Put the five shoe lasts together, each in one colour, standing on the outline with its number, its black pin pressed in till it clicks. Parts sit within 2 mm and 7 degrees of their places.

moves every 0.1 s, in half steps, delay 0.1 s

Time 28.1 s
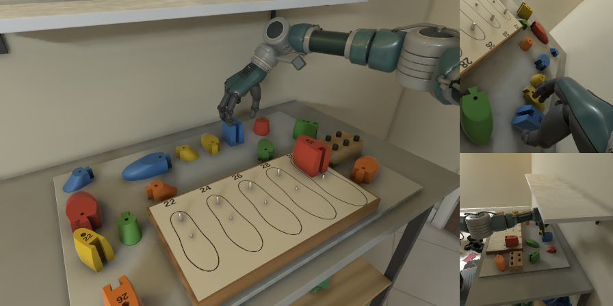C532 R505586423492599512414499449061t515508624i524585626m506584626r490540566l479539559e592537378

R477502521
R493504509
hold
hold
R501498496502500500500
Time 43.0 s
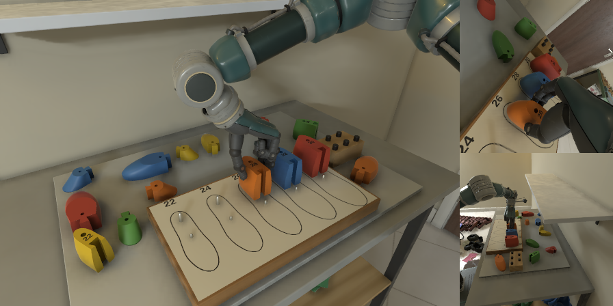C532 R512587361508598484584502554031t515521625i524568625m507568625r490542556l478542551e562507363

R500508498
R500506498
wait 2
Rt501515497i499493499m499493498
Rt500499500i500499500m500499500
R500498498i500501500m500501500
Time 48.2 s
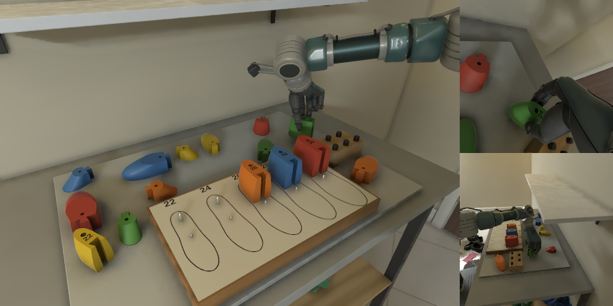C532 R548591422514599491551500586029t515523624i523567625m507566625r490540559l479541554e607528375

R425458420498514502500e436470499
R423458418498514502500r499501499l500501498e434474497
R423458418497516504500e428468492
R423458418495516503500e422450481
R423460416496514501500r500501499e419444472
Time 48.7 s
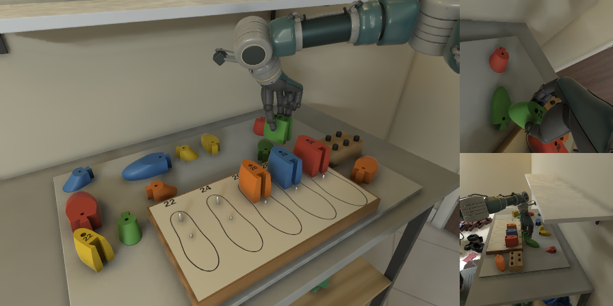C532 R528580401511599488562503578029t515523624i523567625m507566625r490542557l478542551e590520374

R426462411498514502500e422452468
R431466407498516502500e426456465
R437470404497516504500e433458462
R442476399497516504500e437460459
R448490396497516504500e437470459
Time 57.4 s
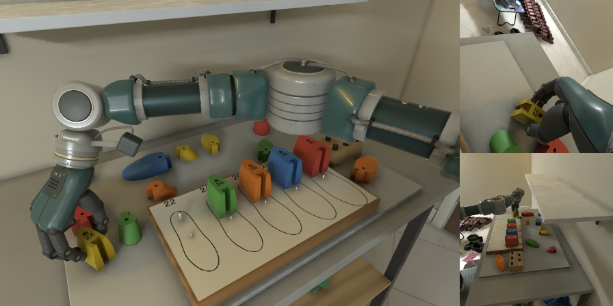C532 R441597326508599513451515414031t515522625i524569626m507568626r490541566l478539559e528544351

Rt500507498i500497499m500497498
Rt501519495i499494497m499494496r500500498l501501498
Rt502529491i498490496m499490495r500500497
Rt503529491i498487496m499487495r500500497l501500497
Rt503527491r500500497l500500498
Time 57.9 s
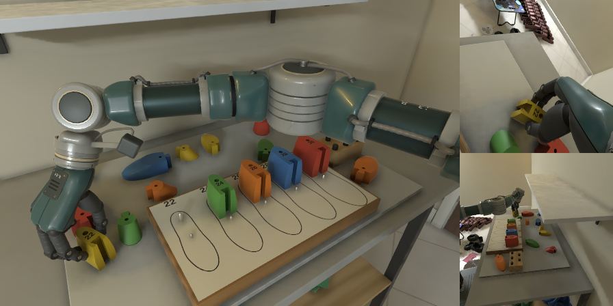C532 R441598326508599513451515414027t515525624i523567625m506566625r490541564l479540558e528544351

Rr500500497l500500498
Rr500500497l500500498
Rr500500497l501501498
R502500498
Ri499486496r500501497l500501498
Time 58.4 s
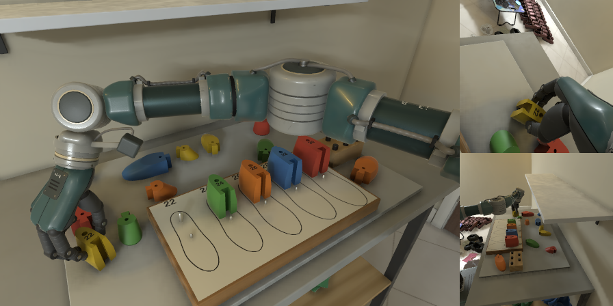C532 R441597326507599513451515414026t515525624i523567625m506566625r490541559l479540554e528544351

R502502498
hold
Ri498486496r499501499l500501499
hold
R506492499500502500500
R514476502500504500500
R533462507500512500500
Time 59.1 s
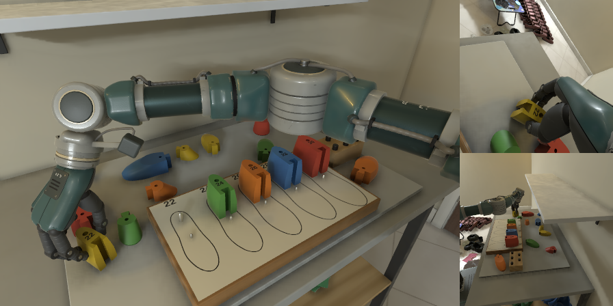C532 R442597326508599513450515415026t515525624i524567625m506566625r490542557l478542552e528544352

R557460514500522500500
R581460526498532502500e587464569
R602460535498540502500
R610462538498542502500
R600468535498538502500
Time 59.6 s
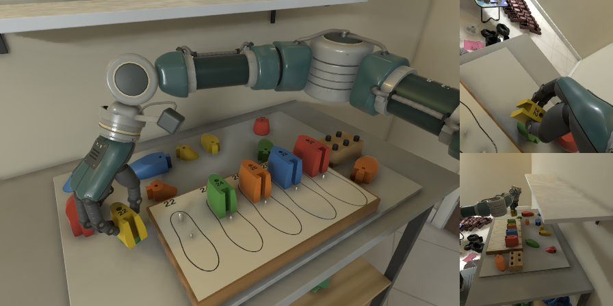C532 R459587332509599510432514428026t515526624i524567625m506566625r490542556l478542552e548535367

R577482525498530500500
R550496515498520498500e556486516
R525504506500510498500e531494509
R510504501500504500500e512500504
hold
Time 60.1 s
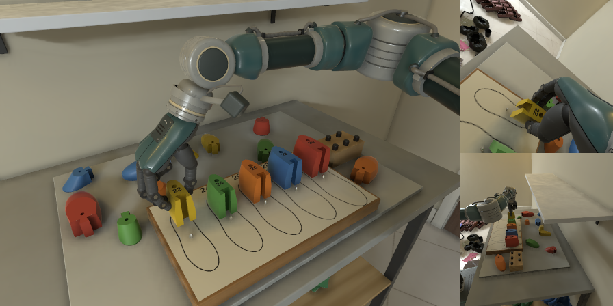C532 R478583338510599506416512447026t515526624i524567625m506566625r490542556l478542552e570531374

hold
hold
R499500496
R498504498502500502500
R500510498
R502514498
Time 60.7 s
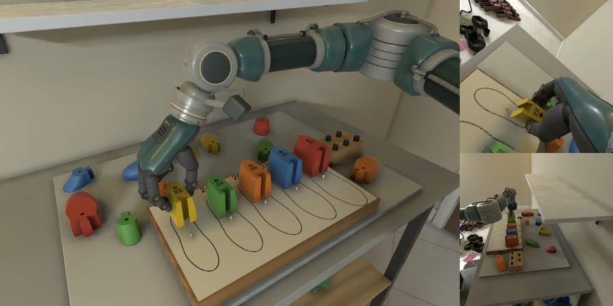C532 R478584339509599506416511447026t515526624i524567625m506566625r490542556l478542552e570531375

R500518498
R498520498
R498518498
R500514498
R501508496
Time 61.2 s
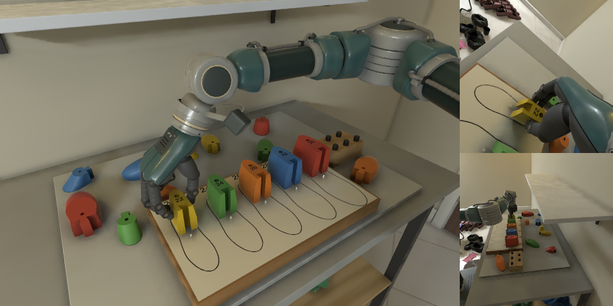C532 R478589339509599506416511447026t515526624i524567625m506566625r490542556l478542552e570534375

R501504496
hold
R500502498
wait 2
Rt501513497i499492498m500493497
R500500498t500499500i500499500m500499500
Ri500501500m500501500
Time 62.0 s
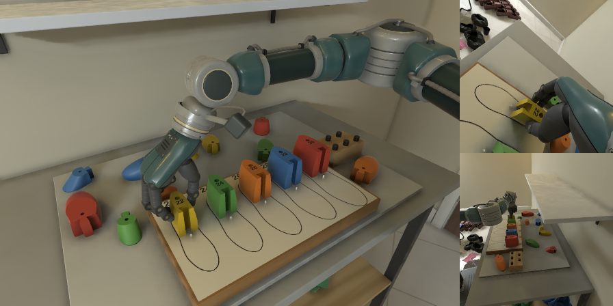C532 R478590339509599506416511447026t515525624i524567625m506566625r490542556l478542552e570534375

R500498498t500499500i500502500m500502500
Rt500499500i500503500m500503500
R498492498t500498500i500503500m500503500
R496476501t500493500i500508500m500509500r500500502l500499501
R491462507500500502500t500489500i500512500m500513500r500498506l501498505
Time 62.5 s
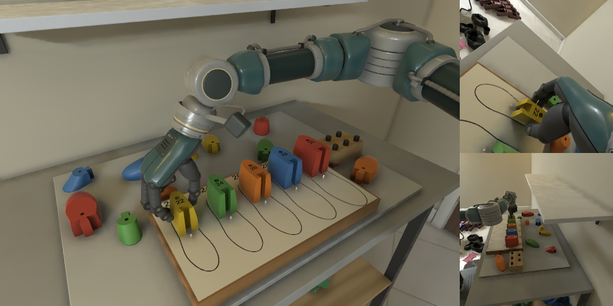C532 R478589339509599506416511447033t515522624i524570626m506569626r490542556l478542552e570534375

R473470516501500504500t500485500i500516500m500516500l500499503
R450488523505500507500t500485500i500516500m500516500r500500503e465496489
R417504518505500509500r500500502l501499503
R391510513506500511500r500500502l501498503
R379518509506500513500r500499503l501499503
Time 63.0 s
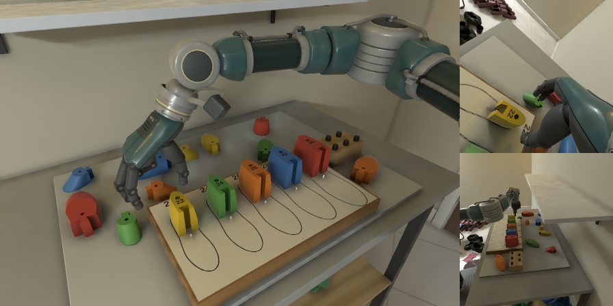C532 R467584344505600508415508448074t515503624i524592626m506591626r490541562l478540556e563533373

R378520507506500515500r500500502e407528456
R384522507506500513500r500500502l500500501e411524447
R396520505506498513500l500500501
R425524503505498509500
R453524501503500507500
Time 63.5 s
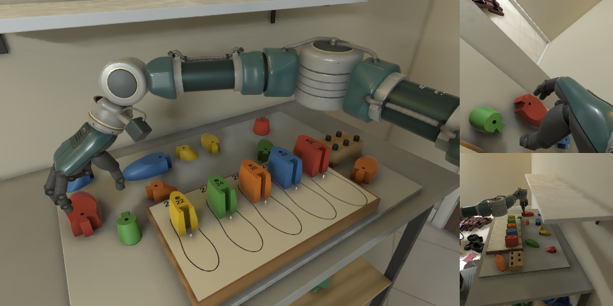C532 R435590347494599513415502447077t515501624i524593626m506593626r490540566l478539559e539540360

R478516499
hold
hold
hold
R502512500502502502500t500503500i500498500m500498500
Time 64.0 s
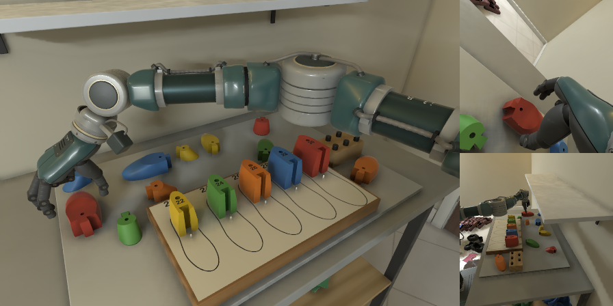C532 R428593347491599514415500447077t515501624i524593626m506593626r490540566l478539559e533543356

R502524502t500505500i500496500m500496500
R500528500t500505500m500496500
R500524498t500505500i500496500m500495500
R501516496t500505500i500496500m500495500
R500508498t500504500i500496500m500495500
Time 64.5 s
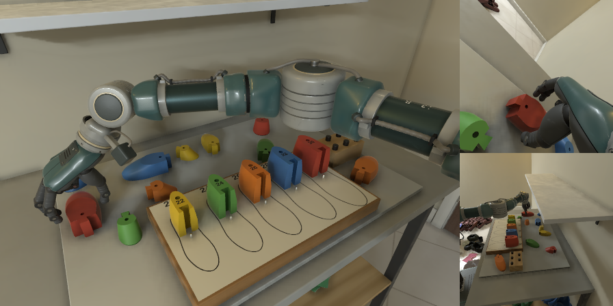C532 R428599348491598515415500448067t515506624i524588626m506588626r490540566l478539559e534546357

Rt500504500i500496500m500495500
Rt500504500i500496500m500494500
Rt500504500i500496500m500494500
Rt500504500i500495500m500498500
Rt500499500i500495500m500500499
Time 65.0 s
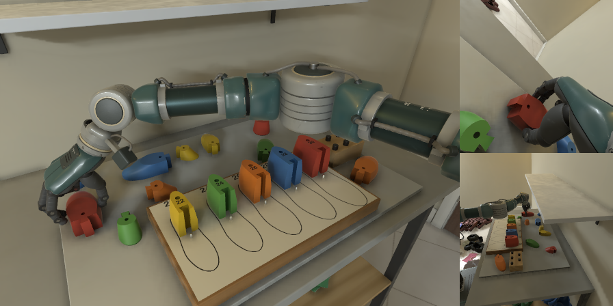C532 R428600348490598515415500448055t515512624i524582626m506581626r490540566l478539559e534547357

Ri500495500
Rt500506500i499497500m500495499
Rt501521497i499493499m500490498r500500497l501501498
R503498496502502500500t502532494i499488498m500486497
R510484499502508500500t503533492i499486497m499485496r500500497l501500497
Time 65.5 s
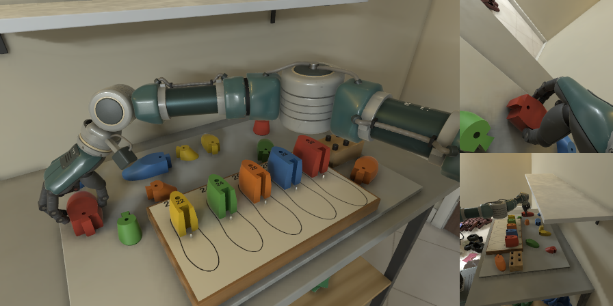C532 R428600348490598515415500448051t515512624i524578626m506579625r490540565l479539559e534547357

R518470503500514498500t503533492i498483497m499483496r500500497l501500498
R532460505500524498500l500500498
R542460506500534498500m500482495r500500497l500500498e535438523
R551460509501540496500i499483497l500500498e541432522
R555462508501544496500t502533492r500501497l500501498
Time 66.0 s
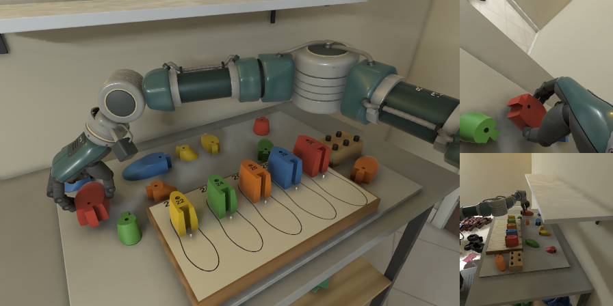C532 R435593349495598517407501464049t515514624i523578626m506579625r490540561l479539555e540537362

R557466508501546496500
R559464509501548496500r500501498l500501498
R565464509501550494500
R569464510499552494500r500501498l500501498e536446499
R571468510499554496500e537448497
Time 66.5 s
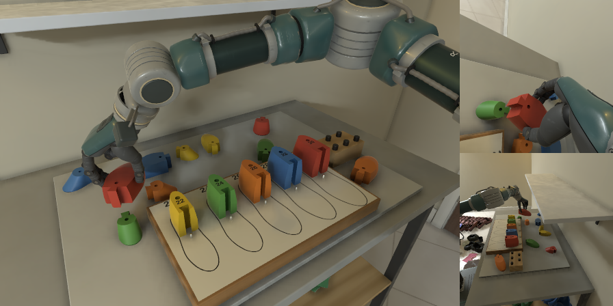C532 R451583352506598517400505506049t515514625i524578626m507579625r490541558l478541552e552521365

R572470508499554496500e535456497
R572474508497554493500r500502499e533464499
R573478511497554493500e531468498
R573482511497552495500e529470496
R573486511497552495500
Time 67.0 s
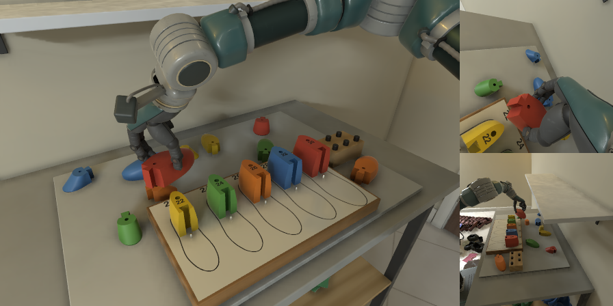C532 R471576356517598509416509553049t515514625i524578626m507579625r490543556l478542551e562509364

R575490511497554495500
R573490511497554495500
R573492511497554495500
R575494511497554495500e532486501
R577496509495552495500e536488501
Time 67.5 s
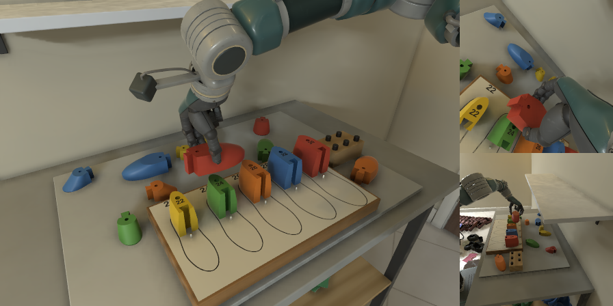C532 R492574359521598497451513586049t515514625i524578626m507579625r490543556l478542551e572504365

R576494509494552497500e538492503
R575496511494554497500e542496504
R577496511496554497500
R577496511496554497500
R577496509494552499500
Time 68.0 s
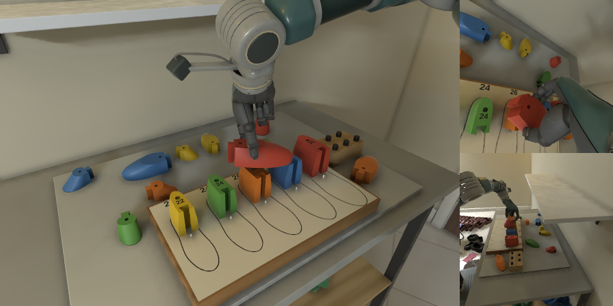C532 R513573362517597484498517599049t515514625i524578626m507579625r490543556l478542551e583501365

R577498509494552499500
R577498511494552499500e558508504
R575496511496552499500e561508501
R576494509496554499500e565512499
R577494509496554499500e569516498
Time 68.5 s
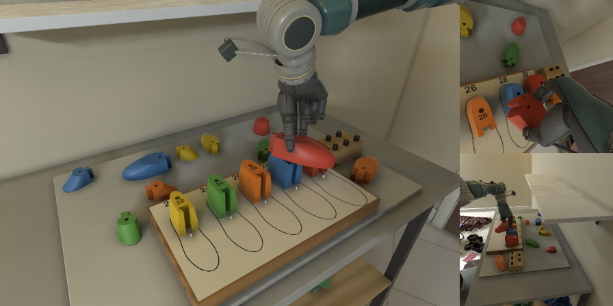C532 R533572365506596474545521587049t515514625i524578626m507579625r490543556l478542551e600503366

R577494509496552501500
R572496508498548502500
R564502507498542502500
R544512504498530500500
R528518502498518500500
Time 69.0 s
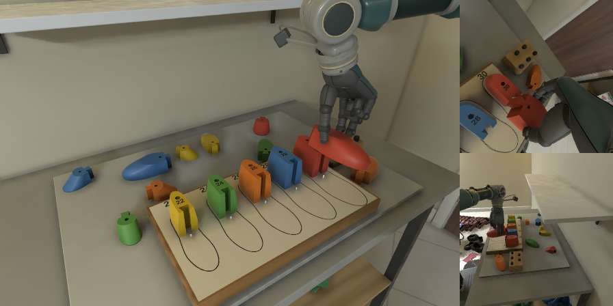C532 R553571368491595472579525557049t515514625i524578626m507579625r490543556l478542551e618509365

R512514500500508500500
R505504497500504498500
hold
R498498498
R498498498
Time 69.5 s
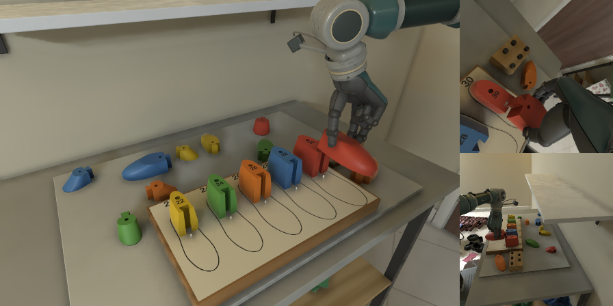C532 R556574368489595472584524549049t515514625i524578626m507579625r490543556l478542551e621512365

R499496496496496499500
R499496496494496497500
R498504498496498497500
R500510498
R500510498
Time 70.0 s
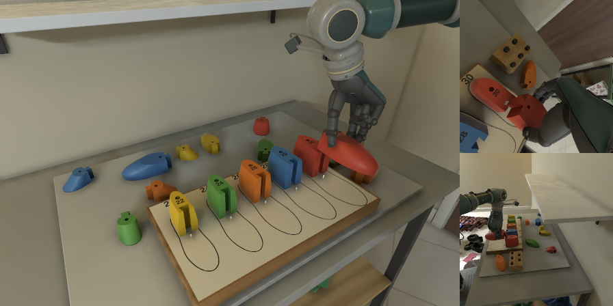C532 R556575368490595469583525550049t515514625i524578626m507579625r490543556l478542551e620512365

R502504498
R502500498502498498500
R502500498503498496500
R498500498505498491500
R496500497508498487500
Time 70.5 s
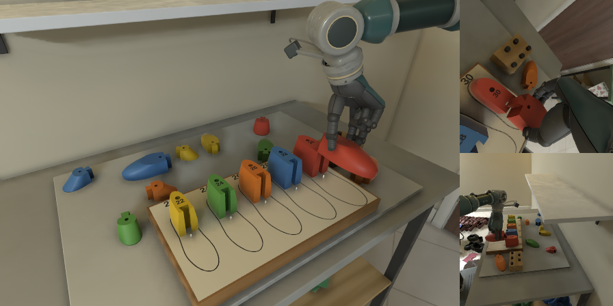C532 R557576368492595470583523551049t515514625i524578626m507579625r490543556l478542551e620513366

R494500497510498487500
R494500497507498491500
R496500497505500491500
R495502495505502491500e474484500
R493502493505502491500
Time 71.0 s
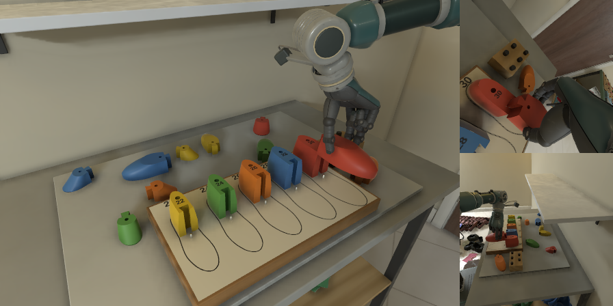C532 R556577368502597476584511553049t515514624i524578626m507579625r490543556l478542551e613509366

R495502493505502493500
hold
R498500498500500498500
hold
hold
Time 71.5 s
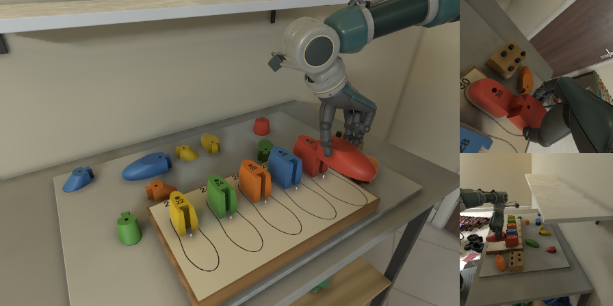C532 R555578368507597479585505552049t515514624i524578626m507579625r490543556l478542551e608507366

hold
hold
R501496496
R499496496
hold
hold
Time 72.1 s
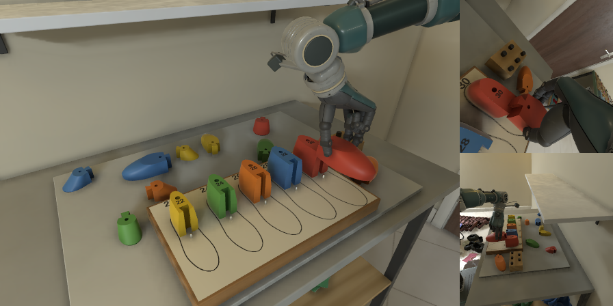C532 R555578368508597479585505552049t515514624i524578626m507579625r490543556l478542551e608506366

hold
R499512496505500497500
R499528496507500493500
R499534496
R498534498
R500534498
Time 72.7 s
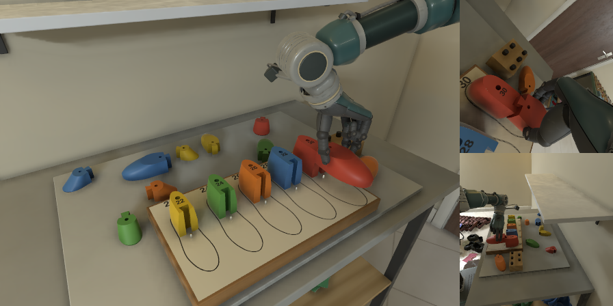C532 R555583368511598482585500552049t515514624i524578626m507579625r490543556l478542551e604507368

R500532498
R500526498
R500518498
R501512496
R499508496
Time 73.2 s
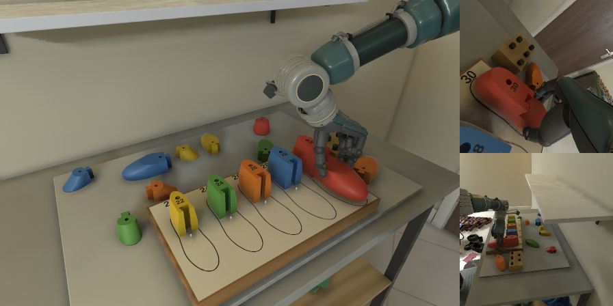C532 R555591368511598482585501552049t515514624i524578626m507579625r490543556l478542551e602511370

R498506498
R500504498
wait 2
Rt501517498i499492499m499491498
R500500498t500501500i500500501m500499500
Rt500499500i500501500m500501500
Rt500499500i500502500m500502500
